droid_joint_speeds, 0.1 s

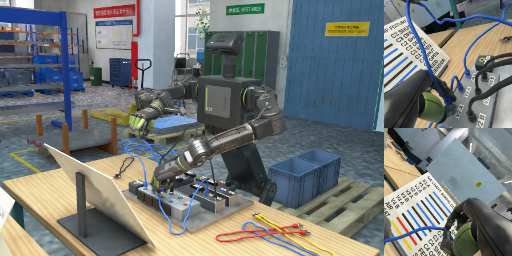R joints 84 6 -81 80 22 -62 59, 641 104 278, 52 6 -85, 78 38 50, 0, tips 17 34 107, 20 49 108, 7 45 63, -10 43 56, -22 42 51. L joints 83 45 -103 74 129 -35 -34, 583 178 94, -8 -29 -95, -74 66 -14, 6, tips 16 -34 125, 24 -51 125, 6 -59 126, -10 -41 64, -21 -40 58. Torso joints 454. Base. Camera 1359 1123 612, -68 -70 -23, -72 69 3

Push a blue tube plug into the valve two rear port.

[0.00, -0.01, 0.00, -0.01, 0.00, 0.00, 0.00, 1.00, 0.000, 0.000, 0.000, 0.000, 0.000, 0.000, 0.000, 0.000, 0.000, 0.000, 0.000, 0.000, 0.000, 0.000, 0.000, 0.00, 0.00, 0.00, 0.00, 0.00, 0.00, 0.00, 1.00, 0.000, 0.000, 0.000, 0.000, 0.000, 0.000, 0.000, 0.000, 0.000, 0.000, 0.000, 0.000, 0.000, 0.000, 0.000, 0.000, 0.000, 0.000, 0.00]
